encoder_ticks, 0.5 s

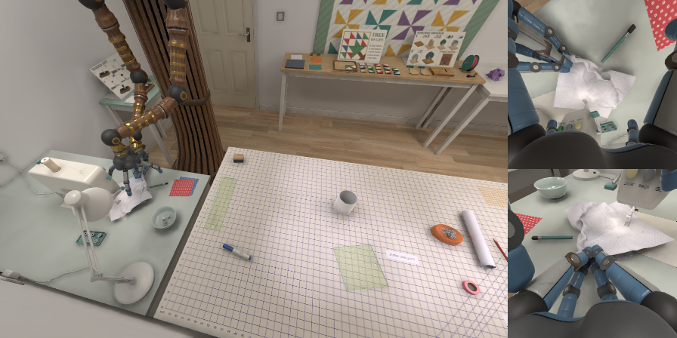R joints 14 -11 -23 72 99 -15 24, 609 -27 839, 82 42 -40, 7 -76 -65, 0, tips 0 -9 183, 12 -2 184, -2 8 183, -14 1 182. L joints -4 20 -20 74 9 -91 -46, 661 37 919, 1 -5 -100, -36 93 -5, 195, tips 0 137 159, 139 -1 161, 0 -139 162, -138 0 162. Torso joints 652. Base. Camera 1219 893 1811, -63 -17 -76, -23 97 -4
2202,1924,1790,2868,3176,1874,2320,0,0,-9,183,12,-2,184,-2,8,183,-14,1,182,1998,2280,1823,2885,2152,1017,1530,195,0,137,159,139,-1,161,0,-139,162,-138,0,162,652,0,0,2048

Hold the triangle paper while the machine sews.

2192,1928,1802,2866,3143,1867,2355,0,0,6,175,-11,0,173,0,-13,172,5,0,171,1998,2278,1822,2887,2148,1019,1533,195,0,137,158,138,-1,161,0,-139,162,-138,0,162,652,0,0,2048
